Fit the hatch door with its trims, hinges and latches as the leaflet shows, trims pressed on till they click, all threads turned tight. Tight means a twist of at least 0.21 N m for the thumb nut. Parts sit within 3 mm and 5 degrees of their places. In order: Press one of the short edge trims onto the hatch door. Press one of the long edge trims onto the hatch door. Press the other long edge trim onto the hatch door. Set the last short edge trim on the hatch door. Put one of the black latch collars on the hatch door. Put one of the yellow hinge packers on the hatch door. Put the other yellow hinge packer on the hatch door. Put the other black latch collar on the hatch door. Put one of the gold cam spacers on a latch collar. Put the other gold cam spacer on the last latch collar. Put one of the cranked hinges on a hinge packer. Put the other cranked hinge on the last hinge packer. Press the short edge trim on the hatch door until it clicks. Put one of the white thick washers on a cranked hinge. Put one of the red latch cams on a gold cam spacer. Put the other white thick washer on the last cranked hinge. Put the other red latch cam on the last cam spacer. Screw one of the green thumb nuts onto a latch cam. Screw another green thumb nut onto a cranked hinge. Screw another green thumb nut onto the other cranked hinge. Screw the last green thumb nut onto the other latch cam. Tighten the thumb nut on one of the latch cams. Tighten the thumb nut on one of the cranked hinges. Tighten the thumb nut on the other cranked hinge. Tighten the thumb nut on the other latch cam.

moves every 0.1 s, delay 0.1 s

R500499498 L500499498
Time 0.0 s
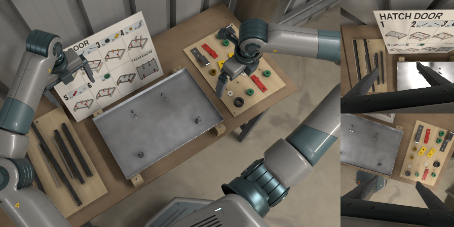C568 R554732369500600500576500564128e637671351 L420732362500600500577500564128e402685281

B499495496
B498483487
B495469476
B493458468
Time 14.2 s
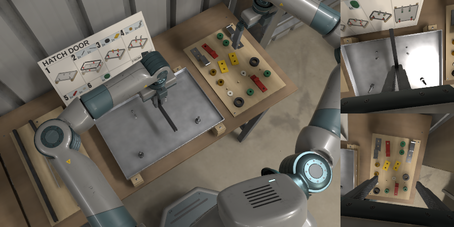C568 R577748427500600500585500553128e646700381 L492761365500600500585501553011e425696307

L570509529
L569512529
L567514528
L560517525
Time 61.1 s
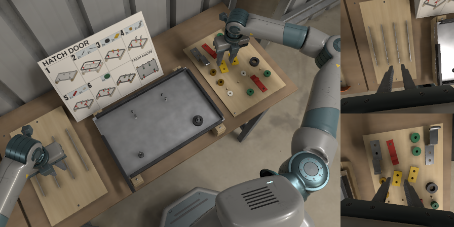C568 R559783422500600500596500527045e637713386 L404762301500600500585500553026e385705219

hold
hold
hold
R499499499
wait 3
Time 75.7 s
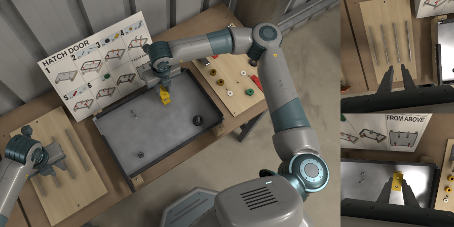C568 R487771377501600500588499547031e570707393 L404762301500600500584500553026e385705219

R442503459500495501500
R449504464500496501500
R461505473500496501500
R472506480
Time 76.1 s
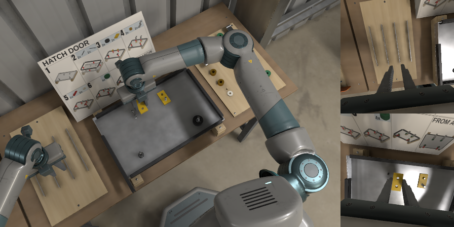C568 R468773364501600500585499552031e550708386 L404762301500600500584500553026e385705219

R485504489
R494502494
hold
R501499499
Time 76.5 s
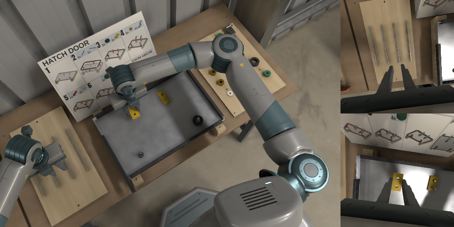C568 R464774361500600500585500553031e546709384 L404762301500600500585500553026e385705219

hold
R501499500
hold
R502499501
R503499501
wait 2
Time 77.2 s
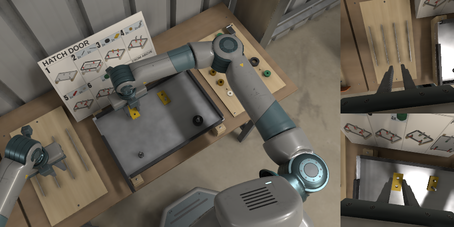C568 R464774361500600500585500553031e546709385 L404762301500600500584500553026e385705219

hold
R501500500
R501501500499499500500
R501503500
R502504500
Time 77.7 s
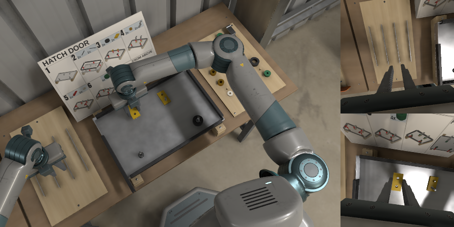C568 R464775361500600500584500554031e546709385 L404762301500600500584500553026e385705219

R502505500500500500500
R502504500
R501503499
R501501499
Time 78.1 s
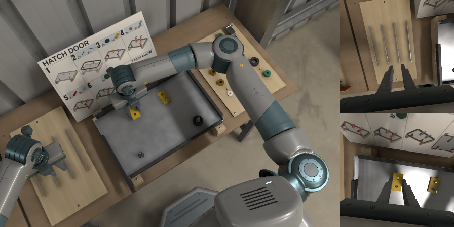C568 R464776362500600499584500554031e546711385 L404762301500600500584500553026e385705219

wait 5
R502499499
hold
hold
hold
R502504500
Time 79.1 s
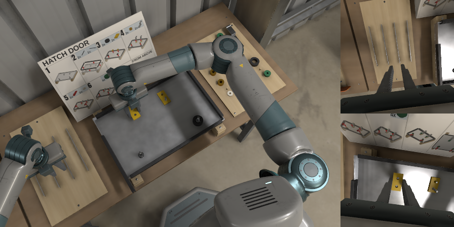C568 R464777361500600500584500554031e546711385 L404762301500600500584500553026e385705219

R502509500501500500500
R502513500
R501514499
R501511499
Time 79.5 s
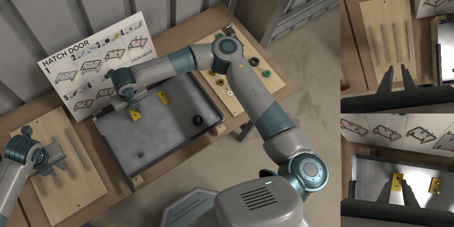C568 R464779361500600500584500554031e546712385 L404762301500600500584500553026e385705219

R501508499
hold
hold
hold
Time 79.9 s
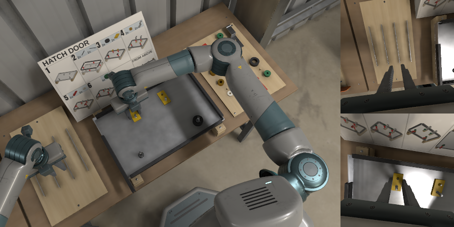C568 R464783361500600500584500554031e546714385 L404762301500600500584500553026e385705219

R502500500500500500512
hold
hold
hold
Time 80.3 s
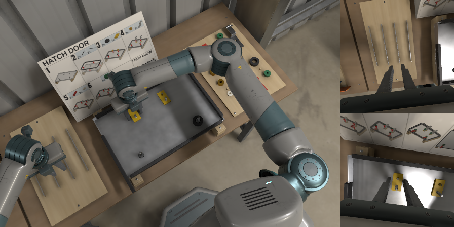C568 R464783361500600500584500554043e546714385 L404762301500600500584500553026e385705219

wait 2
R502484500
R505468501e502479501 Le500501503
R519456509
R537456518500500500503
